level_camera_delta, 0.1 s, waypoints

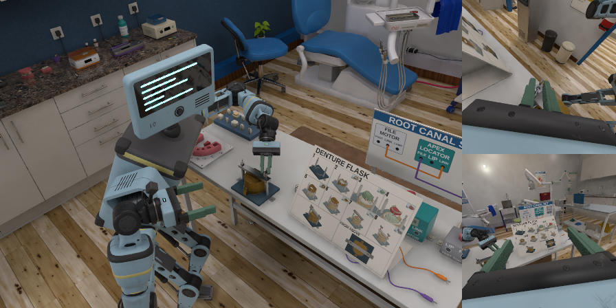R -137 695 729, 94 7 35, 35 -13 -93, 110. L 48 979 1154, -13 55 -83, -99 0 15, 15. Base. Camera 1969, -6 61 79, 100 9 0

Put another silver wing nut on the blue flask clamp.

R500500501500500500500 L499500495500498499495 B500500500
